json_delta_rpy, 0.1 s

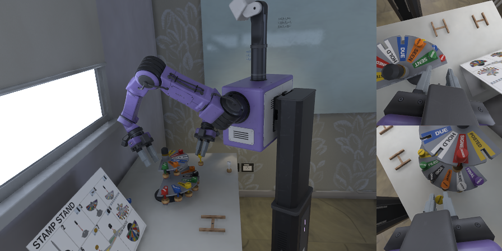R 322 59 161, -4 58 -82, 100 7 0, 20. L 385 325 217, -56 0 -83, 0 100 0, 39. Base. Camera -434 1085 730, 59 -74 -31, -79 -60 -7

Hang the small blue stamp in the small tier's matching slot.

{"right": {"position": {"x": 23.6, "y": 5.9, "z": 9.8}, "rotation": {"roll": 0.1, "pitch": 0.2, "yaw": -10.2}, "grip": 0.01}, "left": {"position": {"x": 12.9, "y": 13.7, "z": -22.4}, "rotation": {"roll": 0.2, "pitch": 1.0, "yaw": -10.2}, "grip": 0.43}}
